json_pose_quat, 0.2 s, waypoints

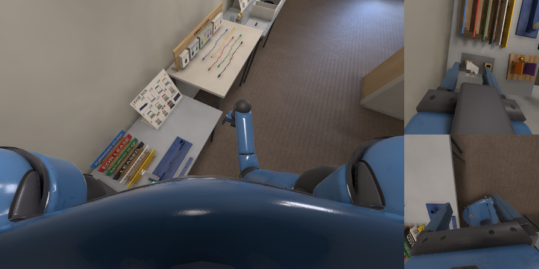R 502 -198 314, 14 2 -99, -35 -93 -7, 94. L 163 752 306, 36 -22 -91, -51 -86 0, 56. Base. Camera 91 -1 1049, 43 -1 -90, -3 -100 0
{"right": {"position": [0.502, -0.198, 0.314], "rotation": [0.021, -0.981, 0.180, -0.068], "gripper": 0.094}, "left": {"position": [0.163, 0.752, 0.306], "rotation": [0.059, 0.942, -0.260, 0.206], "gripper": 0.056}, "base": [0.000, 0.000, 0.000]}

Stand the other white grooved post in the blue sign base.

{"left": {"position": [0.170, 0.748, 0.288], "rotation": [0.058, 0.942, -0.260, 0.205]}}
